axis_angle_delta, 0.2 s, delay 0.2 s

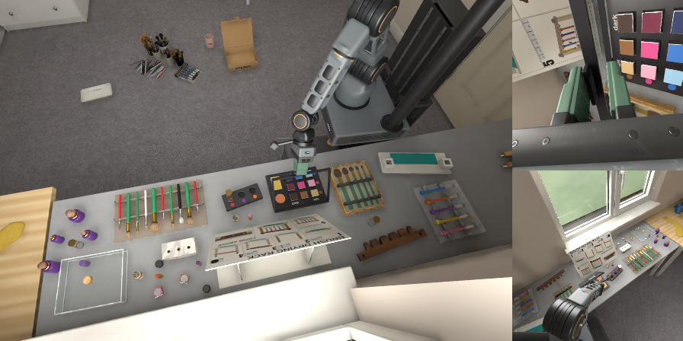R 357 329 947, 9 61 -79, 6 -79 -61, 22. Base. Camera 578 717 1804, -6 -43 -90, -99 14 1

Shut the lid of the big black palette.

position: 0.3 -4.7 -4.3; rotation: 0.01 0.77 0.64 2.8; gripper: 1.9
base: 0.0 0.0 0.0
